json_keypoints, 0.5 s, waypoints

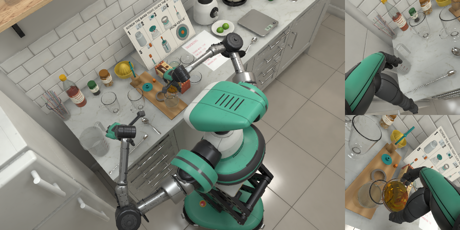R 422 -122 1095, -2 -16 -99, 99 -15 1, 76, tips 16 1 125, 24 93 125, 6 92 125, -10 42 56, -22 42 51. L 409 256 1137, 0 0 -100, -100 0 0, 96, tips 15 12 123, 21 -106 124, 4 -106 125, -12 -107 122, -28 -104 102. Base. Camera -217 461 2229, 40 -33 -85, -78 -62 -12
{"right": {"points": [423.6, -103.5, 1213.2, 373.8, -115.2, 1094.5, 469.2, -129.3, 1095.0], "thumb": [15.7, 0.8, 124.5], "index": [23.8, 92.8, 125.3], "middle": [6.3, 91.5, 125.3], "ring": [-10.0, 42.0, 56.4], "little": [-21.7, 41.5, 51.3]}, "left": {"points": [408.8, 256.5, 1256.8, 350.7, 256.4, 1136.8, 466.7, 256.5, 1136.7], "thumb": [15.1, 12.0, 123.1], "index": [21.1, -105.7, 124.2], "middle": [4.0, -106.2, 125.3], "ring": [-12.5, -106.9, 121.5], "little": [-28.1, -104.4, 102.2]}, "base": [0.0, 0.0, 0.000]}

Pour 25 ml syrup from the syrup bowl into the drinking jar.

{"right": {"points": [426.7, -83.7, 1210.8, 381.4, -114.0, 1096.4, 462.2, -126.1, 1096.8], "thumb": [16.9, 21.7, 124.7], "index": [22.9, 80.2, 125.4], "middle": [6.3, 81.0, 124.3], "ring": [-10.5, 41.6, 56.9], "little": [-21.2, 41.1, 51.6]}, "left": {"points": [408.8, 256.5, 1256.3, 350.7, 256.4, 1136.4, 466.7, 256.5, 1136.3]}, "base": [0.2, 0.2, 0.000]}
